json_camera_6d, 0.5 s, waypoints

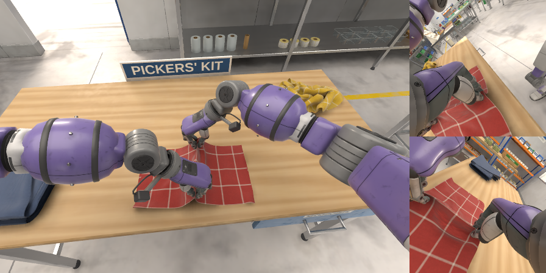R -30 26 636, 1 61 79, -100 4 -2, 0, tips 17 34 124, 21 49 125, 5 47 126, -12 47 121. L -22 157 536, 0 62 79, -100 4 -3, 0, tips 14 -36 125, 21 -50 125, 6 -51 125, -13 -48 122. Base. Head -5 52. Camera 1383, 0 -62 -79
{"right": {"position": [-0.030, 0.026, 0.636], "rotation": [0.044, 0.789, -0.612, -0.999, 0.038, -0.022], "gripper": 0.000, "thumb": [0.017, 0.034, 0.124], "index": [0.021, 0.049, 0.125], "middle": [0.005, 0.047, 0.126], "ring": [-0.012, 0.047, 0.121]}, "left": {"position": [-0.022, 0.157, 0.536], "rotation": [0.050, 0.785, -0.617, -0.999, 0.038, -0.033], "gripper": 0.000, "thumb": [0.014, -0.036, 0.125], "index": [0.021, -0.050, 0.125], "middle": [0.006, -0.051, 0.125], "ring": [-0.013, -0.048, 0.122]}, "base": [0.000, 0.000, 0.000], "head": [-0.086, 0.908]}

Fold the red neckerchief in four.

{"right": {"position": [-0.033, -0.016, 0.578], "rotation": [0.058, 0.784, -0.618, -0.998, 0.037, -0.048], "gripper": 0.000, "thumb": [0.021, 0.074, 0.103], "index": [0.018, 0.025, 0.113], "middle": [0.005, 0.035, 0.118], "ring": [-0.012, 0.048, 0.121]}, "left": {"position": [-0.023, 0.114, 0.477], "rotation": [0.063, 0.783, -0.619, -0.998, 0.038, -0.054], "gripper": 0.000, "thumb": [0.020, -0.078, 0.102], "index": [0.019, -0.026, 0.113], "middle": [0.005, -0.038, 0.118], "ring": [-0.013, -0.047, 0.122]}, "base": [0.000, 0.000, 0.000], "head": [-0.089, 0.906]}
